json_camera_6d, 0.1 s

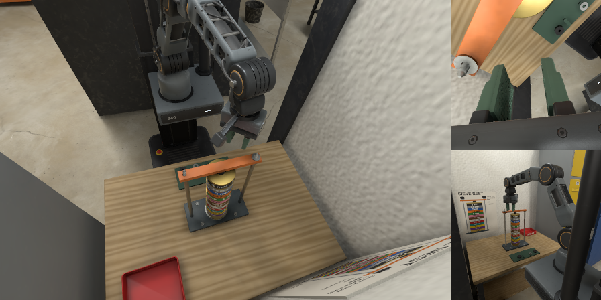R 36 -30 564, -8 58 81, -91 -39 18, 33. Base. Camera 807, 8 -57 -82
{"arm": {"position": [0.036, -0.030, 0.564], "rotation": [-0.417, 0.718, -0.557, -0.905, -0.385, 0.181], "gripper": 0.033}, "base": [0.000, 0.000, 0.000]}

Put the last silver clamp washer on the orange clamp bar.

{"arm": {"position": [0.010, -0.022, 0.609], "rotation": [-0.417, 0.718, -0.557, -0.905, -0.387, 0.179], "gripper": 0.033}, "base": [0.000, 0.000, 0.000]}
